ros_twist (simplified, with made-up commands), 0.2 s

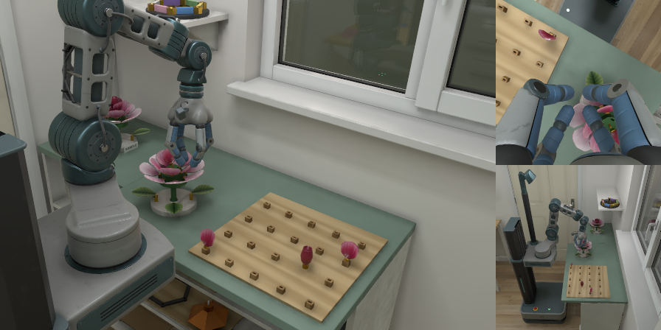R 401 89 201, -16 -9 -98, 28 95 -13, 24, tips 0 -21 158, 22 0 158, 0 22 157, -22 0 158. Base. Camera -416 -664 771, 73 51 -47, 59 -81 4

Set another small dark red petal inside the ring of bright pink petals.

twist: {linear: {x: -0.103, y: -0.229, z: -0.101}, angular: {x: 0.02, y: 0.00, z: -1.01}}
gripper: {position: 0.025}
thumb: {thumb_x: 0.000, thumb_y: 0.000, thumb_z: 0.000}
index: {index_x: 0.000, index_y: 0.000, index_z: 0.000}
middle: {middle_x: 0.000, middle_y: 0.000, middle_z: 0.000}
ring: {ring_x: 0.000, ring_y: 0.000, ring_z: 0.000}
cmd_vel: {linear: {x: 0.000, y: 0.000}, angular: {z: 0.00}}
